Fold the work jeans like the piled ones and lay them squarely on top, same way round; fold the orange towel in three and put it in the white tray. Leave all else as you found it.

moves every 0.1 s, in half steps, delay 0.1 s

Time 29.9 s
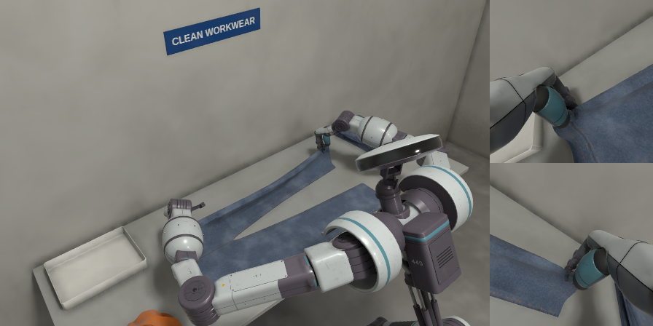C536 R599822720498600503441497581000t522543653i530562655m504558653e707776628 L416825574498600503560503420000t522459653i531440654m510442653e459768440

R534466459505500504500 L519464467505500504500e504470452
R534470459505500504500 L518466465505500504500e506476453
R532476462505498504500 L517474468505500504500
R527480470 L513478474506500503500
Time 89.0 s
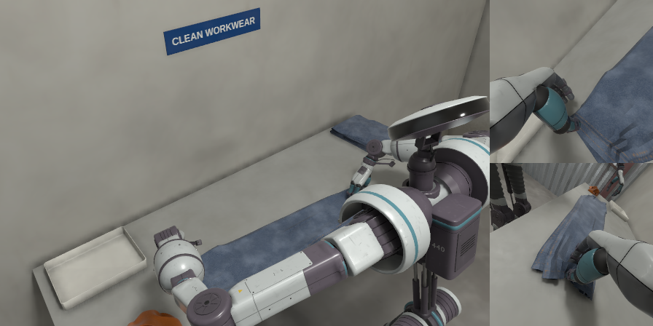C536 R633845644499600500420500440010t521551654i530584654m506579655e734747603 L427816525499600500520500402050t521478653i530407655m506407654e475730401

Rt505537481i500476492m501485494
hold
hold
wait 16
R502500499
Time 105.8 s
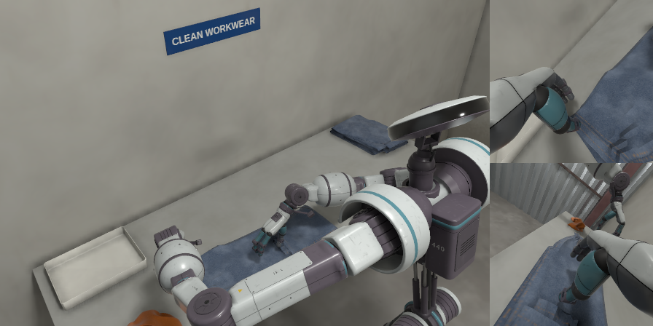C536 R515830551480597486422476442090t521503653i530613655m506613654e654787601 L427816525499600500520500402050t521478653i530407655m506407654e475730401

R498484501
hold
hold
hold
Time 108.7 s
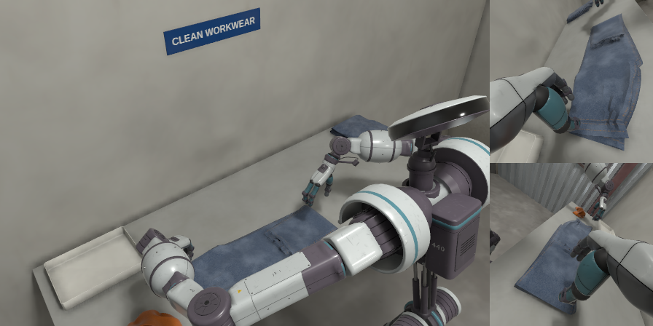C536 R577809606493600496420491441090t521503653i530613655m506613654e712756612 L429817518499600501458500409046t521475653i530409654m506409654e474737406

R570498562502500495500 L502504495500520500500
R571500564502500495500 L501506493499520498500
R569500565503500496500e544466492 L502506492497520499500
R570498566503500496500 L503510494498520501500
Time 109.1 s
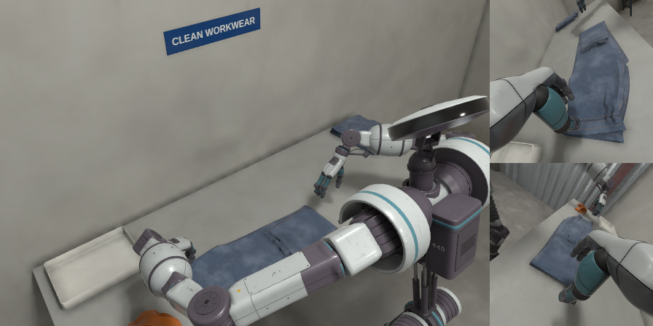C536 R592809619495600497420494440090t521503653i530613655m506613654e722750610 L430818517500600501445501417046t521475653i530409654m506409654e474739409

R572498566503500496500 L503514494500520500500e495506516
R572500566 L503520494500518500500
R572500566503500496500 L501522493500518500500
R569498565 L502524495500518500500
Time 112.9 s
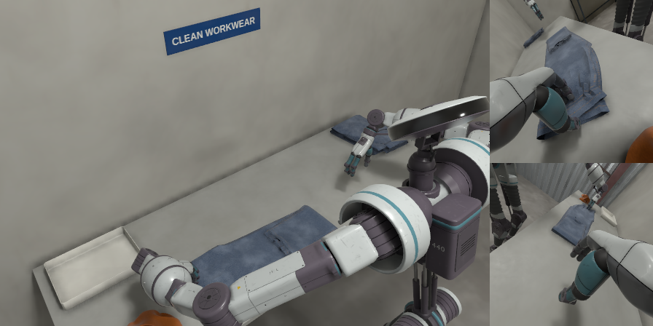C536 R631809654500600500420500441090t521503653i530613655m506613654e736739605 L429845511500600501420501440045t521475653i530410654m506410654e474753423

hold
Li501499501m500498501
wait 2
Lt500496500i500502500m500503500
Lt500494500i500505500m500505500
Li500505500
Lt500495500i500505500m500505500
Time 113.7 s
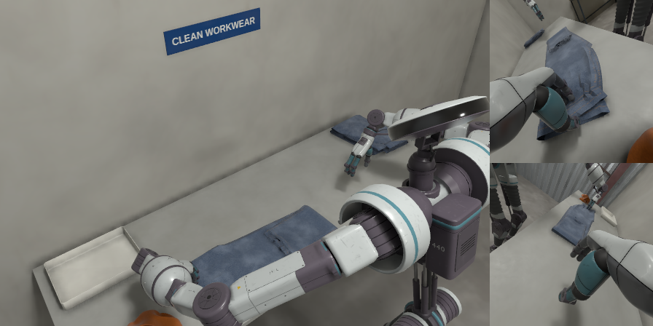C536 R631809654500600500420500441090t521503653i530613655m506613654e736739605 L429845512500600501420501440038t521471654i530412655m506413654e474753423

Lt500495500i500506500m500505500
Lt500495500i500506500m500505500
Lt500495500i500501500m500505500
Lt500494500m500506500
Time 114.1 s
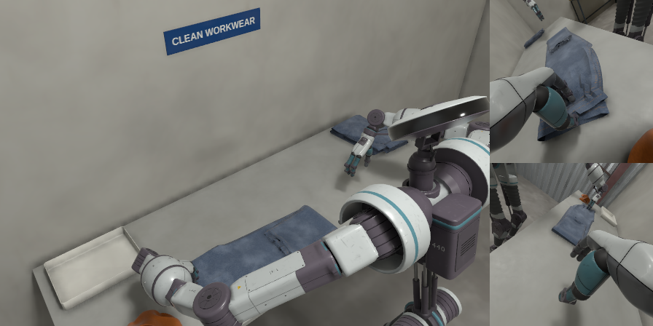C536 R631809654499600500420500441090t521503653i530613655m506613654e736739605 L429845512501600501420501440032t521468654i530415655m506416655e474753423

L496508497t500494499
Lt500493499m500501499
Lt500494499
hold
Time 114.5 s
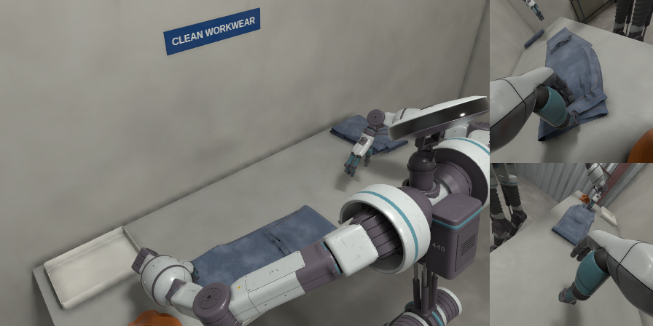C536 R631809654499600500420500441090t521503653i530613655m506613654e736739605 L429845512500600501420501440027t521462653i530414655m506417655e474753423

Lt500496500
Lt500496500m500501500
Lt500495500
Lt500494500
L498510496t500494499
Lt500493499
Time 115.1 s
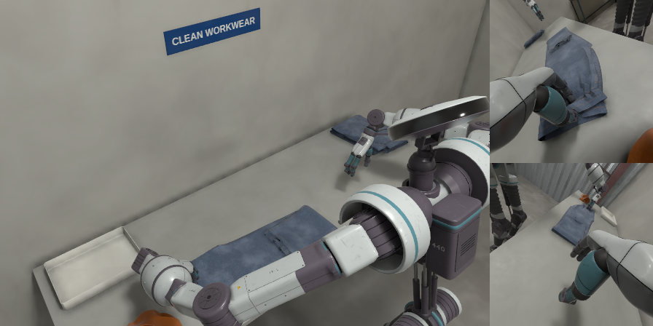C536 R631809654499600500420500441090t521503653i530613655m506613654e736739605 L429845512500600501420501440023t522458654i530413655m506416655e474753423

L498508496t500493499
hold
Lt500494499
Lt500492497i500507498m500504499
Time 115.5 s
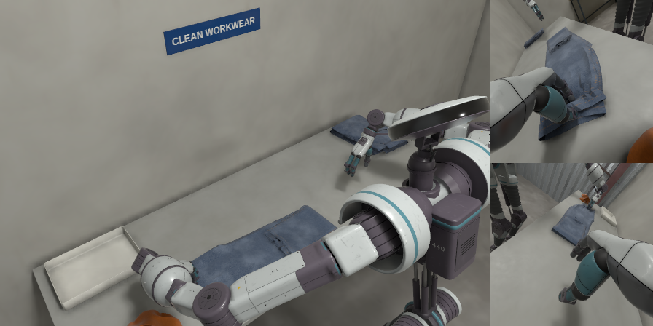C536 R631809654499600500420500441090t521503653i530613655m506613654e736739605 L429845512500600501420501440020t522454654i530413655m506415655e474753423

L499510498t502478491i500517495m500509497
Lt504466484i499525492m500513495
Lt505467483i499525492m500514495
L496506497t504472486m501511496
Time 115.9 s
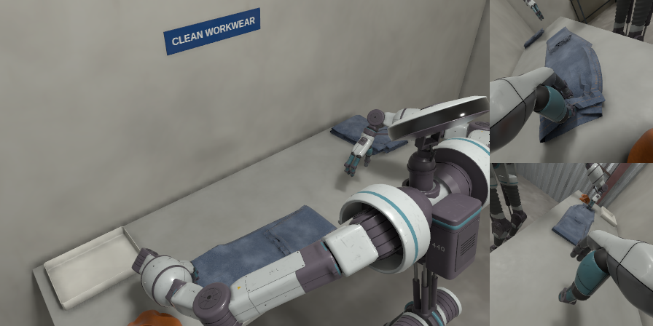C536 R631809654499600500420500441090t521503653i530613655m506613654e736739605 L429845512500600501420501441004t522444650i529420653m506420653e474753423

Lt504473486i500521493
L496508497
hold
L496510497
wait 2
L498508496
hold
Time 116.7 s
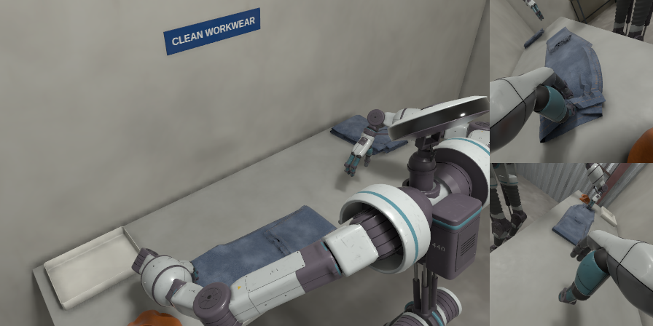C536 R631809654499600500420500441090t521503653i530613655m506613654e736739605 L429845512500600501420501441004t522444650i530420653m506420653e474753423

L496510497
hold
hold
L496508497
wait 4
L499502498
L502492499
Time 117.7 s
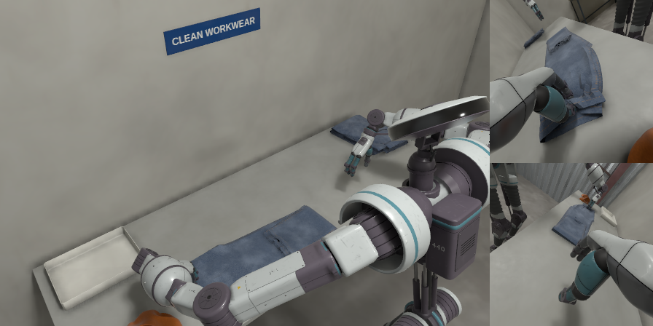C536 R631809654499600500420500441090t521503653i530613655m506613654e736739605 L429845512500600501420501441004t522444650i530420653m506420653e474753423

L506476503498500501500
L511460508
L517448511498502501500
L521444514
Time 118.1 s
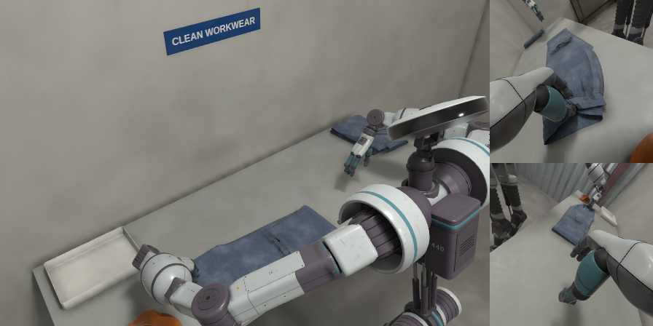C536 R631808654500600500420500441090t521503653i530613655m506613654e736739605 L431839513500600500420500441003t522444650i530420653m506421653e474750420

L523444517498500501500
L524448519
L527450520m500509497
L529452520500500500500e495476491
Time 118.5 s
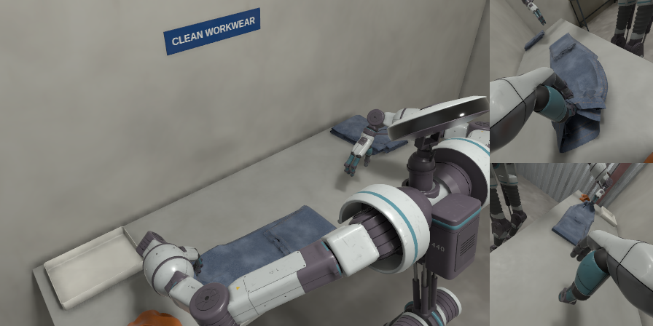C536 R631808654499600500420500441090t521503653i530613655m506613654e736739605 L436827516499600499419498441003t522444650i530420653m506421653e473746417

L531456520498500501500
L528460519t504472486
L522474515
L515484510i499521493
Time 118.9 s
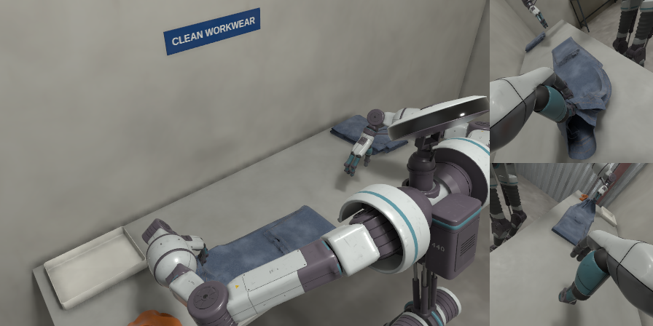C536 R631809654500600500420500441090t521503653i530613655m506613654e736739605 L442819521498600498419497441003t523444650i530420653m506422653e472742416

L507492505
Li500522493
hold
Lm500509496
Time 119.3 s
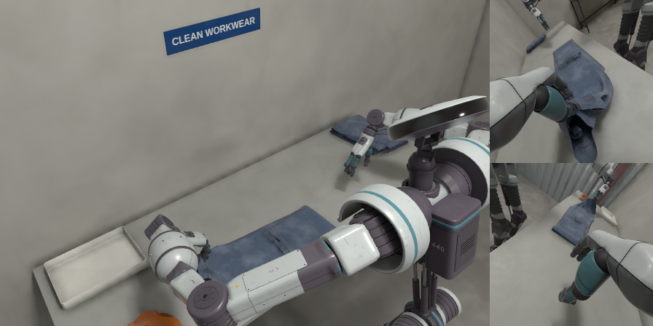C536 R631808654500600500420500441090t521503653i530613655m506613654e736739605 L443817522498600498419498441002t523444651i530420654m506423653e472742416

Lt503471485i499522492
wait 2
L501498502
L504494503
L506488503
L507484505
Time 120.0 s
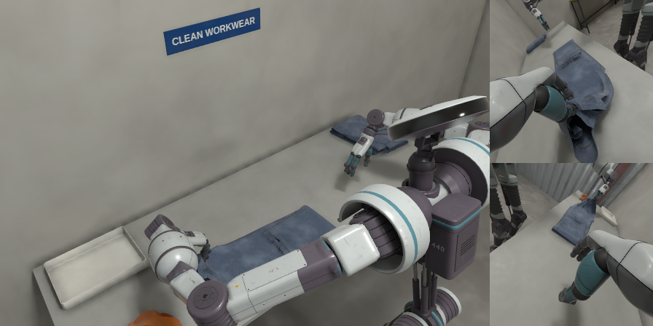C536 R631809654500600500420500441090t521503653i530613655m506613654e736739605 L444816522498600498419498441002t523444651i530420654m506423653e472742416

L511482508
L512478509
L515474510
L517468514
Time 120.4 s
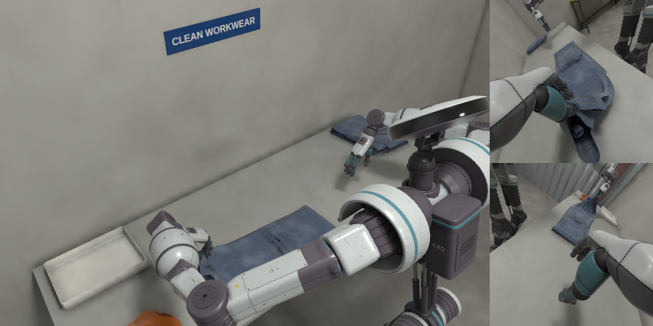C536 R631809654500600500420500441090t521503653i530613655m506613654e736739605 L446812524498600498419498441002t523444651i530420654m506423653e472740415

L521466514
L523464517
L526462518498500501500
L530458522
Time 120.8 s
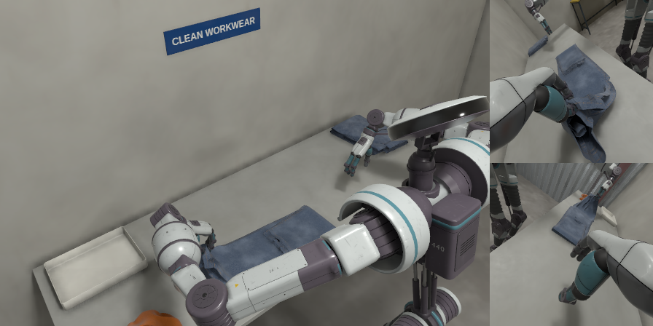C536 R631809654500600500420500441090t521503653i530613655m506613654e736739605 L450805527498600498419497441002t523444651i530420654m506423653e472739416

L531456524
L537456526500500500500
L540456528501500502500
L545456532499500503500e492490515
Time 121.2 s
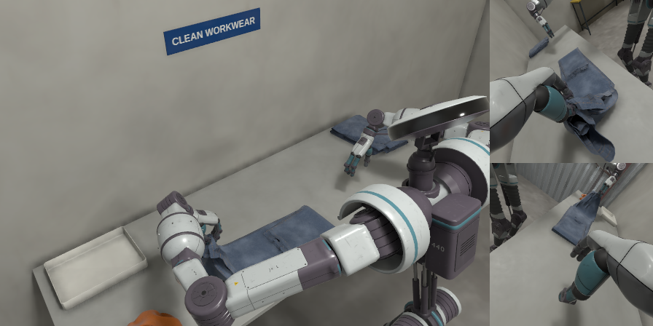C536 R631809654500600500420500441090t521503653i530613655m506613654e736739605 L456798531497600498419496441002t523444651i530420654m506423653e471738417

L546458534
L550460537496500502500
L552460538496500505500
L553460539495500507500
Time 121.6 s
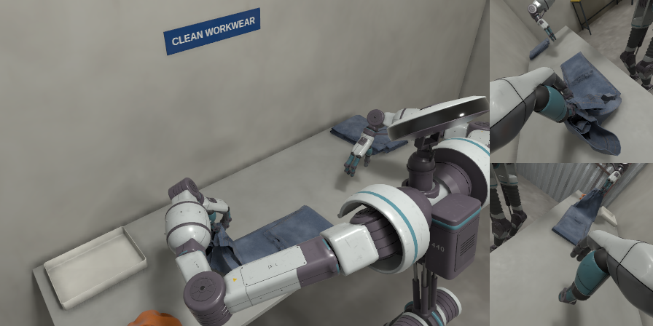C536 R631809654500600500420500441090t521503653i530613655m506613654e736739605 L466789538495600496420494441002t523444651i530420654m506423653e470737421

L556460540494500510500
L560462543492502511500
L561464544492500511500
L561470544491500512500e491498564
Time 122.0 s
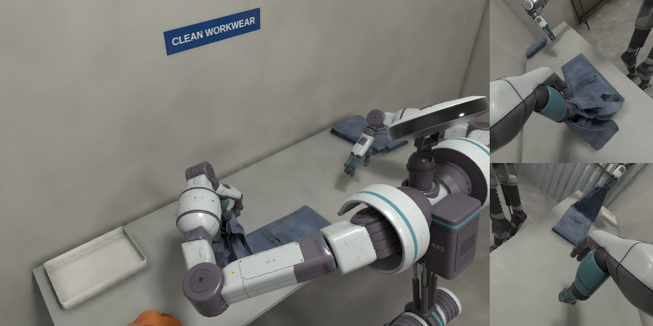C536 R631808654500600500420500441090t521503653i530613655m506613654e736739605 L477781547489599492420486441002t523444651i530420654m506423653e468738430

L561472544491500512500m501508497e494496569
L562478546491500512500e496498573
L561482544492500511500
L562492543492500511500
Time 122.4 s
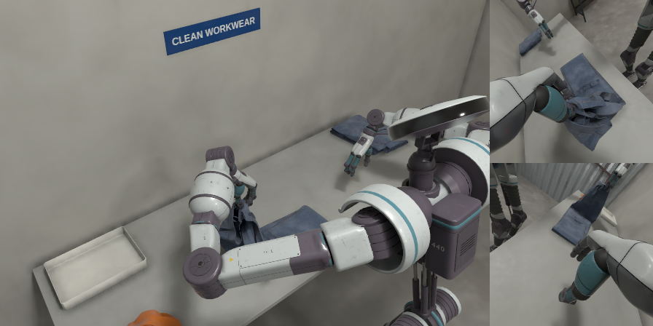C536 R631808654500600500420500441090t521503653i530613655m506613654e736738605 L491775557479597484422474443002t523444651i530421654m506423653e467738448

L560496543492500511500
L560502543492500511500
L561508544494500510500
L561514544494502510500
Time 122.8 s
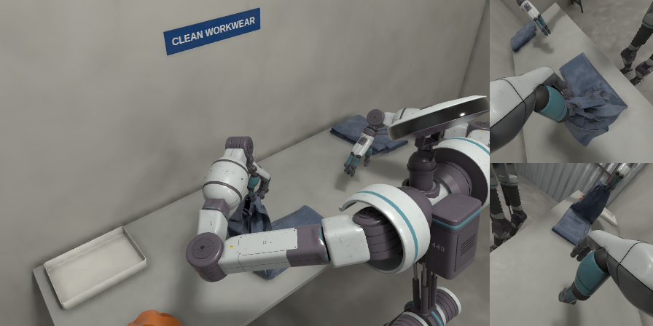C536 R631809654500600500420500441090t521503653i530613655m506613654e736738605 L503775566472594479425465444002t523444651i530421654m506423653e468740464

L562518546494500510500
L561522544493500508500
L562526543493500508500
L561530544494500510500
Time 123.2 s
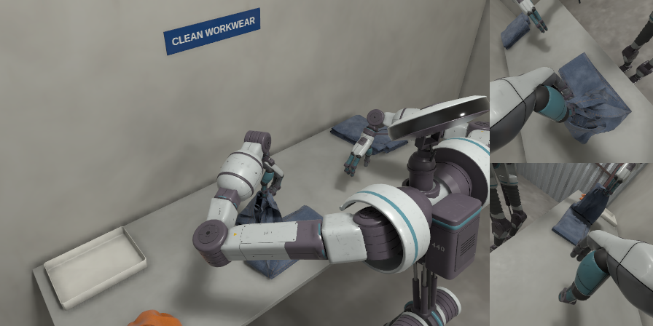C536 R631809654500600500420500441090t521503653i530613655m506613654e736738605 L514778574466591475427458446002t523444651i530421654m506423653e471742476

L561532544494500510500e526506577
L560532543494500510500
L559532541494502510500
L557534542496502509500
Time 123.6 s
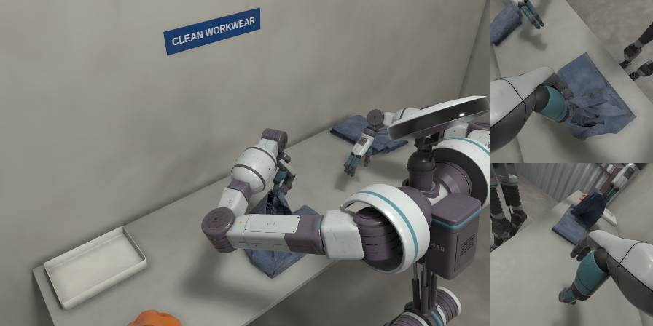C536 R631809654500600500420500441090t521503653i530613655m506613654e736739605 L528786584459586469431449449002t523444651i530421654m506423653e479744496

L554534541495500507500
L552538538495500507500
L551538536495500507500
L551542536495500507500
